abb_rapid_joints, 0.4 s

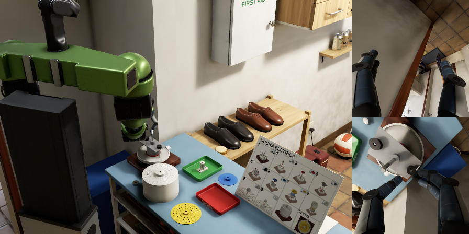R joints -28 40 60 -40 -105 -86, 644 0 1043, 0 0 -100, -26 97 0, 33, tips 0 -26 145, 12 24 146, -12 24 146. L joints 41 36 77 -30 -114 -46, 532 686 1112, 33 34 -88, -94 6 -33, 126, tips 0 75 145, 12 -74 147, -12 -74 147. Torso joints 772. Base. Camera -994 -765 2129, 82 30 -49, 34 -94 -2
T_ROB_R: MoveAbsJ [-27.9,39.8,59.6,-40.5,-105.3,-85.7], vmax, fine, tool0;
T_ROB_R: g_MoveTo 33.1;
T_ROB_R: Set_thumb [0.0,-25.9,145.4];
T_ROB_R: Set_index [11.5,24.2,146.1];
T_ROB_R: Set_middle [-11.5,24.4,146.2];
T_ROB_L: MoveAbsJ [41.0,36.4,76.8,-30.0,-114.0,-46.1], vmax, fine, tool0;
T_ROB_L: g_MoveTo 126.1;
T_ROB_L: Set_thumb [0.0,75.2,145.4];
T_ROB_L: Set_index [11.5,-74.1,146.5];
T_ROB_L: Set_middle [-11.5,-74.1,146.5];
Set_torso [771.5];
Set_base [0.0,0.0,0.0];

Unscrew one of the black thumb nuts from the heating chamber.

T_ROB_R: MoveAbsJ [-27.2,44.5,48.9,-36.8,-110.6,-69.5], vmax, fine, tool0;
T_ROB_R: g_MoveTo 33.2;
T_ROB_R: Set_thumb [0.0,-26.0,145.3];
T_ROB_R: Set_index [11.5,24.3,146.1];
T_ROB_R: Set_middle [-11.5,24.5,146.1];
